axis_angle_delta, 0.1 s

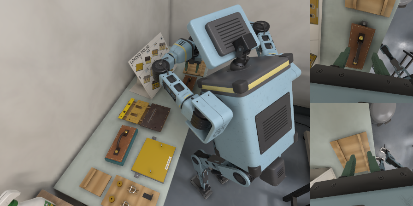R 588 -295 126, 0 0 -100, -83 -56 0, 32. L 472 -56 127, 0 1 -100, -82 -57 0, 60. Base. Camera -219 667 877, 58 -34 -74, -55 -83 -4

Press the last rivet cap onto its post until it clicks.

right position: 0.0 0.0 0.0
left position: -2.6 2.3 2.4; rotation: 0.38 0.93 -0.03 0.2; gripper: 6.0
base: 0.0 0.0 0.0
